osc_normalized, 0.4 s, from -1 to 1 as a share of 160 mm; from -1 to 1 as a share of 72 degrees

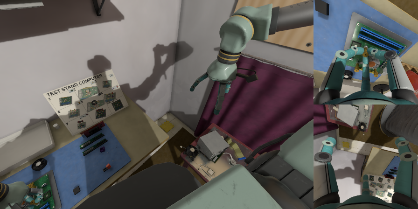R 340 -395 1145, 0 0 -100, 0 100 0, 142, tips 0 -82 147, 71 41 147, -71 41 147. L 367 371 864, 0 0 -100, -93 36 0, 10, tips 0 13 145, 12 -6 145, -11 -6 146. Base. Camera 98 -35 1475, 63 -30 -71, -43 -90 0

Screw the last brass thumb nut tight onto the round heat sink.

[0.000, 0.000, 0.000, 0.000, 0.000, 0.000, -1.00, 0.000, 0.000, 0.000, 0.000, 0.000, 0.000, 0.000, 0.000, 0.000, 0.001, 0.001, -0.009, 0.000, 0.000, -0.201, 1.00, 0.000, -0.018, -0.011, -0.007, 0.011, -0.006, 0.015, 0.001, -0.005, 0.000, 0.000, 0.000]
